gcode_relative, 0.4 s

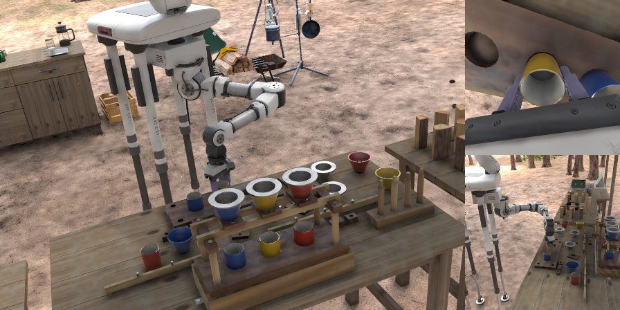R 615 -176 65, 0 0 -100, 19 -98 0, 57. Base. Camera 1969 -1061 1010, -73 52 -45, 62 78 -12

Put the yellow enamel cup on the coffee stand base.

G91 G1 X0.3 Y-0.3 Z-8.7 A0.0 B0.0 C0.0 S52.6
